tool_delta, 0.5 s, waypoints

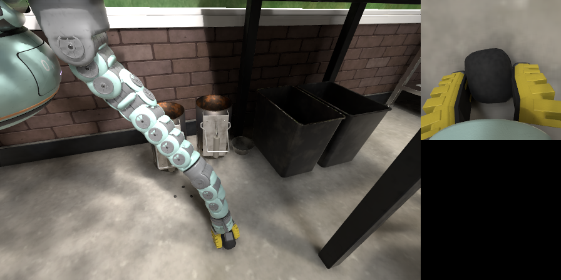R 72 699 337, 24 94 -23, -90 12 -43, 43. Camera 719, 1 60 80, 100 -2 0

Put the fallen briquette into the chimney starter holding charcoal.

R476526487500501499491
